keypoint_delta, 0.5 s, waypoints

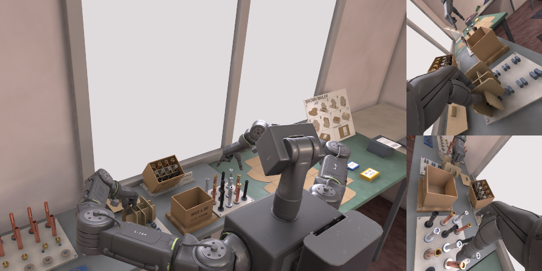R 167 780 1230, 0 100 0, -99 0 13, 60, tips 13 -11 103, 13 88 104, 5 37 62, -9 34 56, -18 33 50. L -199 870 1028, 6 100 6, -73 9 -68, 0, tips 12 -30 105, 14 -44 106, 6 -37 56, -9 -34 50, -18 -34 45. Base. Camera 952, 4 46 88, 100 -8 0

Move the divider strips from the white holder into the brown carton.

R500500500t500500500i500501500m500500500r500500500l500500500 L500501500493500492509498507t500508500i499489500m500500505r500500503l500500502 B500500500
